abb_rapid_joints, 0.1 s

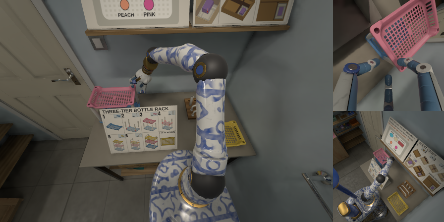R joints 13 40 40 81 -1 49 -4, 611 226 260, 15 46 -88, 91 28 30, 45, tips 0 -30 147, 27 16 147, -26 15 147. Torso joints 571. Base. Camera 13 139 787, 60 -9 -80, -15 -99 0
MoveAbsJ [12.9,39.9,39.7,81.4,-1.1,49.0,-4.3], vmax, fine, tool0;
g_MoveTo 44.8;
Set_thumb [0.0,-30.4,146.7];
Set_index [27.0,15.6,146.6];
Set_middle [-25.7,14.8,147.1];
Set_torso [570.6];
Set_base [0.0,0.0,0.0];

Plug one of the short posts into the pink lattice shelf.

MoveAbsJ [13.8,33.8,37.0,90.5,-2.0,39.1,0.0], vmax, fine, tool0;
g_MoveTo 37.9;
Set_thumb [0.0,-26.4,145.7];
Set_index [21.9,12.5,145.1];
Set_middle [-20.2,11.8,144.6];
Set_base [-0.1,-0.1,0.0];
